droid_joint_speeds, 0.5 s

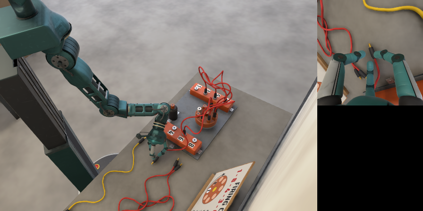R joints 22 11 73 -60 -107 -74, 300 -246 55, -28 -28 -92, 65 65 -40, 24, tips 0 -22 151, 17 10 151, -17 10 151. Torso joints 814. Base. Camera 149 -841 1180, 20 61 -77, 91 -40 -8

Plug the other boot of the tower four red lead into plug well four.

[0.02, 0.01, -0.07, 0.01, 0.05, 0.04, 0.80, 0.000, -0.007, 0.002, 0.011, 0.005, 0.006, -0.011, 0.005, 0.006, 0.000, 0.000, 0.000, 0.000]
